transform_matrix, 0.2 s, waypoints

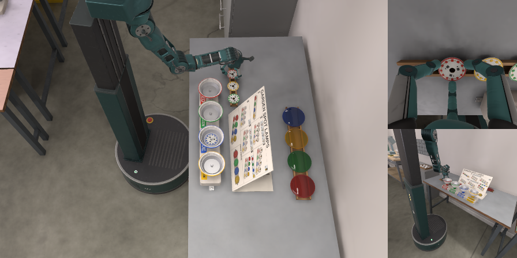R 450 252 31, 0 0 -100, -34 -94 0, 54, tips 0 -36 153, 31 18 152, -31 18 153. Base. Camera 510 -1019 1741, -11 46 -88, 98 18 -3
matrix: 0.940 -0.342 0.002 0.450 -0.342 -0.940 0.004 0.252 0.001 -0.005 -1.000 0.031; gripper: 0.054; thumb: 0.000 -0.036 0.153; index: 0.031 0.018 0.152; middle: -0.031 0.018 0.153
base: 0.000 0.000 0.000

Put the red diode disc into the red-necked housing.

matrix: 0.938 -0.348 -0.003 0.449 -0.348 -0.938 0.005 0.253 -0.004 -0.004 -1.000 0.029; gripper: 0.045; thumb: 0.000 -0.031 0.153; index: 0.027 0.016 0.152; middle: -0.027 0.015 0.153
